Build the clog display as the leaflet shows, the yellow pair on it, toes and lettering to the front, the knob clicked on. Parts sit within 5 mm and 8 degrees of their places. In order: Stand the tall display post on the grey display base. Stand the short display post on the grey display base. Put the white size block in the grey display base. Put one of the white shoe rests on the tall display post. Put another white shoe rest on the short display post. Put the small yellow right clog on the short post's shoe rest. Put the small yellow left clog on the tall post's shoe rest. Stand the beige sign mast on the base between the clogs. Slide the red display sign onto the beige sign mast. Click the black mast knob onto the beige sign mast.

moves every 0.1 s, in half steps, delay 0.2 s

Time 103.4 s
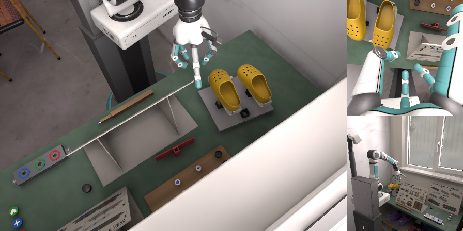C563 R506649369507599485404511525045t500470646i612463629m518525646r482525646l390465632e441549450

R433508490508538501500t500501500i500501500m499499500r501499500l497499497
R433512490508538501500t500501500r501499500
R433518490508536501500t500502499i500500499m499498499r502498499l500500499
R433526492510536502500t500500501i503499497m499499500r500499500l497499497
R429532490510536502500t500502500i503499497m499499500r501499500l498499498
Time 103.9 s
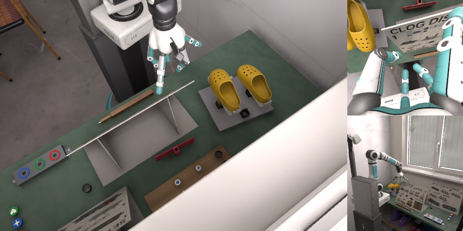C563 R488651366504600492419508557039t500473646i610465632m517523646r484522646l390464632e440549453

R425536489507536503500i501499499m499499500r501498500l499499499
R419546489505532504500t500499500i504498496m501501500r500501500l496499496
R412556490505526504500i504499496m500500501r499501501l496499496
R412562490503516503500
R414568491i504499496
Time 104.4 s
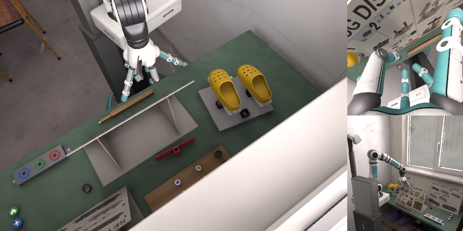C563 R467662364501600499441502581037t500474646i609464633m516522646r485521646l391465632e442549450

R415572494
R417576492i504498496
R421580494
R426582493
R431584495i504499497
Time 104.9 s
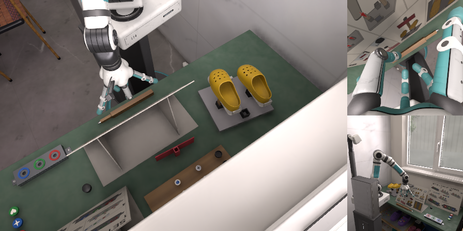C563 R444681362501600500445500584038t500473646i610464632m516522647r484522647l390465632e443549438

R441586497
R460574498i501500498
R477556498
R491528501
R497508501i500500501
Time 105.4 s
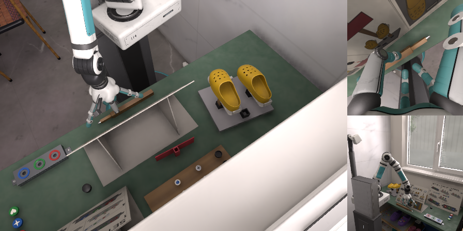C563 R429703361500600500445500584038t500473646i612464629m516522647r484522647l390465632e438554417

Ri499500501
Ri500500501
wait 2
R502500501
R504500501
hold
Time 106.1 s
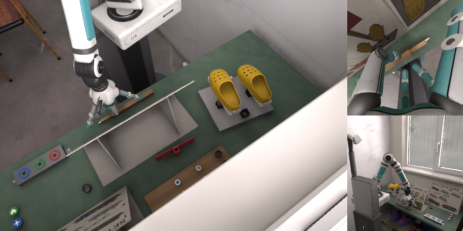C563 R429705361500600500445500583038t500473646i613463629m516522647r484522647l390465632e437556413

hold
hold
R498520499501498498500
R496542499
R496548499500498500500
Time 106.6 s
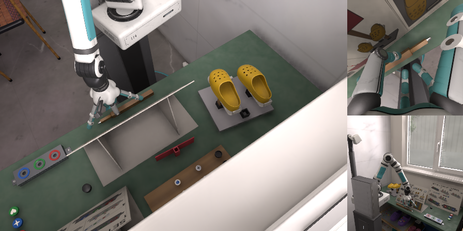C563 R429706361500600500445500583038t500473646i613463629m516522647r484522647l390465632e437556413

R498540499
R500524500
hold
hold
Rt500501501m499498500r502498500
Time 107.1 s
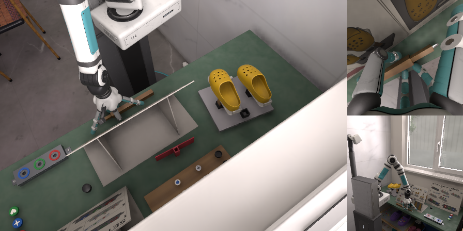C563 R429716360500600500444500583038t500473646i613463629m516522647r484522647l390465632e435561403

Rt500504501m497495500r503495500
Rt500505500m497495500r503495500
Rt500506500m496495500r504495500
Rt500506500m496495500r504495500
Rt500506500m496495500r504495500
Rt500506499m496495499r504495499
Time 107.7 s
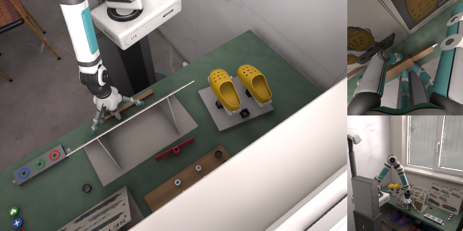C563 R429716360500600500444500583027t500478647i613463629m513517647r487517647l390465632e435561403

Rt500503499m498498499r502498499
Rt500504497i498501502m498496497r502496497l499499499
Ri496501503l501500500
Ri495501504m499497498r501497498l501500501
Ri495502504m500497499r500497499l502501501
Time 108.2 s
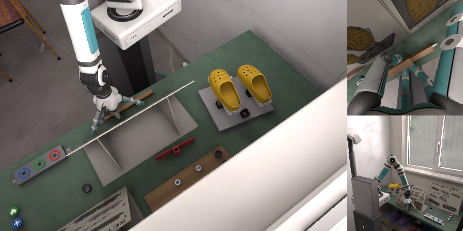C563 R429716360500600500444500583019t500481647i612464630m509514647r491514647l391464632e435561403

Ri494502505
R499496502
R499480502i496501503l504501503
R499460502
R500442500
